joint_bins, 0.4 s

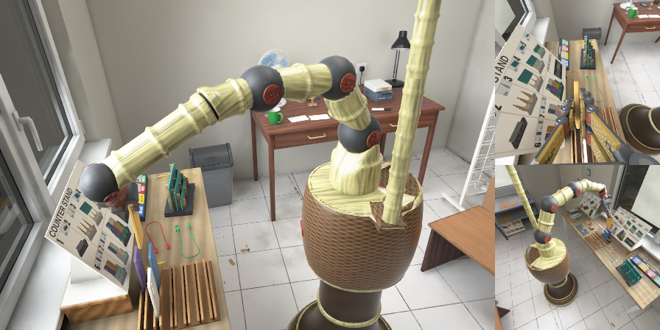R joints -31 31 44 38 -42 87 -61, 710 190 280, 14 -69 -71, -98 -20 1, 7. Torso joints 303. Base. Camera 325 1002 871, 5 -86 -51, -100 -3 -6

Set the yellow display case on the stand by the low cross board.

150 102 147 155 122 103 129 9 128 128 128 128
